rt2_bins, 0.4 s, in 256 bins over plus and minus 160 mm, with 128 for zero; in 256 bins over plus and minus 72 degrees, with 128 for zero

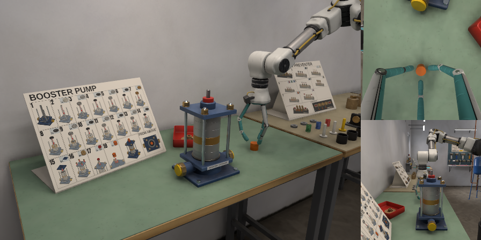R 507 -64 44, -1 0 -100, 93 -38 0, 46, tips 0 -29 199, 25 15 200, -26 14 200. Camera -149 811 458, 75 -58 -31, -61 -79 1

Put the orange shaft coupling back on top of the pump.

0 128 129 111 128 127 128 188 128 128 128 128 128 128 128 128 128
